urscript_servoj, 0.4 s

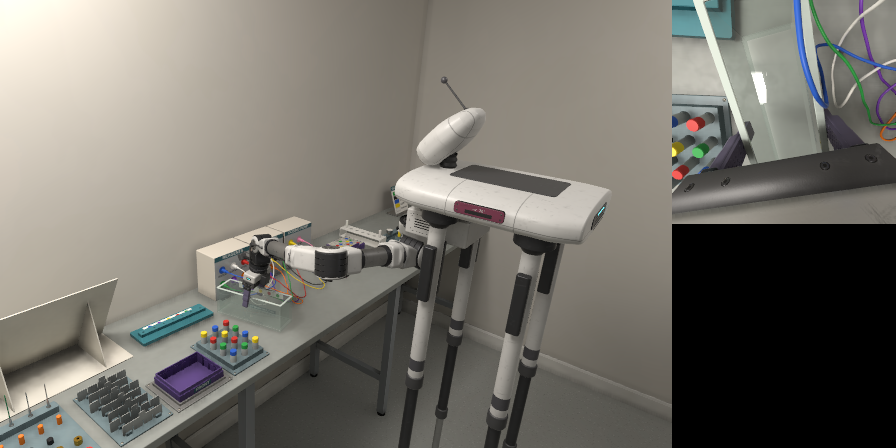R joints -79 98 100 98 90 71 147, 724 283 87, 16 5 -99, 23 -97 -1, 86. Torso joints 674. Base. Camera -398 1359 966, 55 -76 -35, -80 -60 6
servoj([-1.3873, 1.7052, 1.7536, 1.7185, 1.5679, 1.2338, 2.5704])
rq_move(56)
set_torso([0.674])
set_base([0.000, 0.000, 0.0000])

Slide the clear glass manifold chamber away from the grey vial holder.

servoj([-1.3613, 1.7014, 1.7632, 1.7185, 1.5827, 1.2312, 2.5103])
rq_move(78)
set_base([0.000, 0.000, 0.0001])
